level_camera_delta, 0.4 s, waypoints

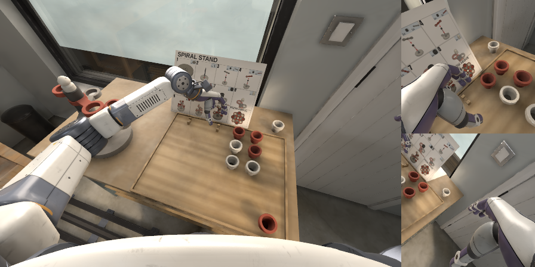R 450 243 179, 0 100 0, 0 0 100, 96, tips 15 -12 123, 21 106 124, 4 106 125, -13 107 122, -28 104 102. L 68 449 438, 29 91 -30, -69 -2 -73, 68, tips 15 -5 124, 24 -88 126, 7 -88 125, -9 -40 66, -21 -39 59. Base. Head 0 52. Camera 592, 0 79 62, 100 0 0

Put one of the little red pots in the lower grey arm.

R500501500 L608542503494509492501t500500500i500500500m500499500r500500500l500500500 B500500500
